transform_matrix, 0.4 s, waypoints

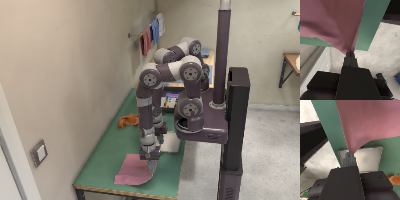R 240 10 122, -12 -13 -99, 99 3 -12, 2. L 234 245 120, -11 11 -99, -99 -2 11, 2. Base. Camera -44 1204 1040, 24 -85 -47, -97 -24 -6
right matrix: -0.047 0.992 -0.117 0.240 0.992 0.032 -0.126 0.010 -0.121 -0.122 -0.985 0.122; gripper: 0.002
left matrix: 0.011 -0.994 -0.107 0.234 -0.993 -0.024 0.115 0.245 -0.117 0.105 -0.988 0.120; gripper: 0.002
base: 0.000 0.000 0.000

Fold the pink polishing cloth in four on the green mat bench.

right matrix: -0.051 0.988 -0.148 0.218 0.992 0.032 -0.123 0.008 -0.117 -0.154 -0.981 0.114; gripper: 0.000
left matrix: 0.010 -0.991 -0.133 0.212 -0.993 -0.025 0.115 0.244 -0.117 0.131 -0.984 0.111; gripper: 0.000
